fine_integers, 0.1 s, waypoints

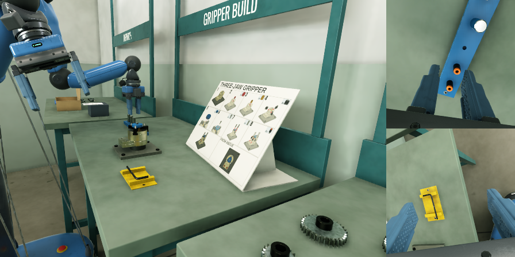R 392 -367 239, 38 -18 -91, -88 -36 -30, 94. L 441 243 100, 0 -1 -100, 81 58 0, 31. Base. Camera 640 -897 305, 8 97 -24, 100 -7 3
39178,-36736,23914,-24501,17303,-6500,9400,44110,24307,10010,14355,27881,-46,3118,0,0,0

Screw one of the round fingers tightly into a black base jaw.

39228,-36756,23872,-24570,17189,-6501,9400,42889,30034,8856,6886,30686,-10,3118,2,35,-2
